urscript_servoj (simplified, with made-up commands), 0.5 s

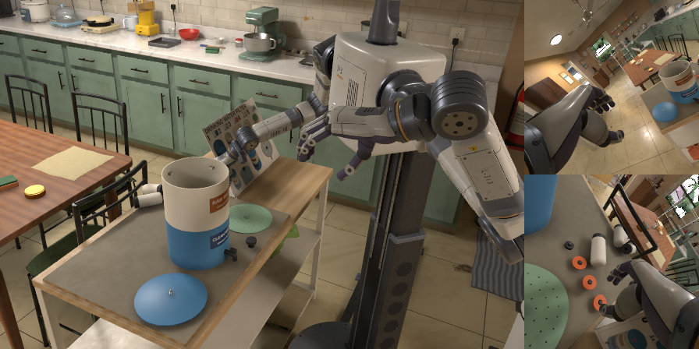R joints -26 41 1 103 14 -44 33, 379 -446 885, -2 -8 -100, 97 -24 -1, 48, tips 15 15 125, 24 78 125, 6 78 125, -9 40 66, -21 39 59. L joints -3 70 53 108 115 -88 -24, 394 428 1432, 30 -28 -91, -66 63 -41, 50, tips 15 -14 125, 21 -79 125, 4 -79 125, -13 -80 121, -27 -82 110. Torso joints 921. Base. Camera 707 1023 1776, -28 -83 -49, -95 31 3
right: servoj([-0.4527, 0.7090, 0.0229, 1.7903, 0.2464, -0.7603, 0.5744])
right: rq_move(128)
right: set_thumb([0.015, 0.015, 0.125])
right: set_index([0.024, 0.078, 0.125])
right: set_middle([0.006, 0.078, 0.125])
right: set_ring([-0.009, 0.040, 0.066])
right: set_little([-0.021, 0.039, 0.059])
left: servoj([-0.0579, 1.2169, 0.9250, 1.8861, 2.0088, -1.5386, -0.4210])
left: rq_move(123)
left: set_thumb([0.015, -0.014, 0.125])
left: set_index([0.021, -0.079, 0.125])
left: set_middle([0.004, -0.079, 0.125])
left: set_ring([-0.013, -0.080, 0.121])
left: set_little([-0.027, -0.082, 0.110])
set_torso([0.921])
set_base([0.000, 0.000, 0.0000])

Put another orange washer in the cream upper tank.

right: servoj([-0.4485, 0.6839, 0.0176, 1.7416, 0.2161, -0.7193, 0.5716])
right: rq_move(127)
right: set_thumb([0.015, 0.016, 0.125])
right: set_ring([-0.009, 0.040, 0.065])
left: set_ring([-0.013, -0.080, 0.122])
set_base([0.000, 0.000, -0.0001])
